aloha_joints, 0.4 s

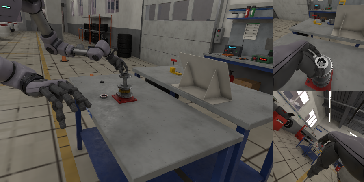R joints -8 2 120 145 36 -149, 536 -240 259, 65 -27 -70, 68 -19 71, 96, tips 15 -12 123, 26 105 124, 5 106 125, -16 106 122, -40 102 103. L joints -10 36 103 0 -62 107, 469 517 188, 51 -17 -84, -21 -98 7, 26, tips 15 -18 124, 23 -73 125, 5 -45 63, -12 -43 56, -28 -40 51. Torso joints 593. Base. Camera 767 -606 484, -17 92 -34, 98 20 7
[-0.181, 0.632, 1.805, -0.007, -1.088, 1.867, 0.27, 0.015, -0.018, 0.124, 0.023, -0.073, 0.125, 0.005, -0.045, 0.063, -0.012, -0.043, 0.056, -0.028, -0.040, 0.051, -0.140, 0.031, 2.092, 2.534, 0.628, -2.607, 1.00, 0.015, -0.012, 0.123, 0.026, 0.105, 0.124, 0.005, 0.106, 0.125, -0.016, 0.106, 0.122, -0.040, 0.102, 0.103, 0.593, 0.000, 0.000, 0.000]

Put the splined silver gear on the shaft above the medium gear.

[-0.174, 0.605, 1.765, -0.028, -1.053, 1.854, 0.11, 0.023, -0.052, 0.113, 0.020, -0.041, 0.113, 0.005, -0.045, 0.063, -0.012, -0.043, 0.056, -0.027, -0.040, 0.051, -0.138, 0.029, 2.090, 2.533, 0.627, -2.607, 1.00, 0.015, -0.012, 0.123, 0.026, 0.105, 0.124, 0.005, 0.106, 0.125, -0.016, 0.106, 0.122, -0.040, 0.102, 0.103, 0.594, 0.000, 0.000, 0.000]
